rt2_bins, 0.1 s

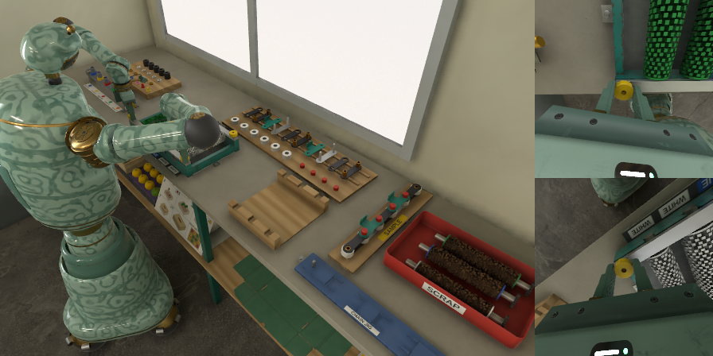R 359 -198 79, -1 0 -100, 35 94 0, 31. L 359 201 79, -1 0 -100, -23 -97 0, 30. Base. Camera -122 -1181 888, 50 56 -66, 74 -68 -2

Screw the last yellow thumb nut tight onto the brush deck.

0 128 128 128 129 127 169 149 128 128 128 128 128 169 150 128 128 128
